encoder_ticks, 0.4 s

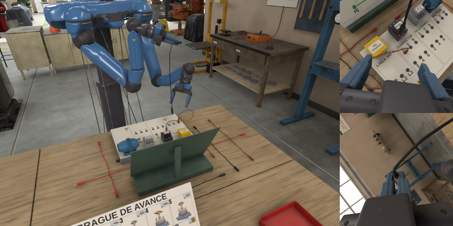R joints -24 44 134 20 -109 109, 525 64 593, 66 66 -35, -48 1 -88, 11. L joints 1 12 113 39 -109 -58, 512 92 217, 17 -59 -79, -96 -27 0, 94. Torso joints 786. Base. Camera 1287 -768 846, -60 61 -51, 72 69 -2
1773,2552,3576,2280,803,3291,11,2063,2187,3328,2494,810,1393,94,786,0,0,2048

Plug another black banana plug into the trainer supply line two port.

1774,2552,3576,2280,803,3291,0,2063,2187,3328,2494,810,1393,94,786,0,0,2048
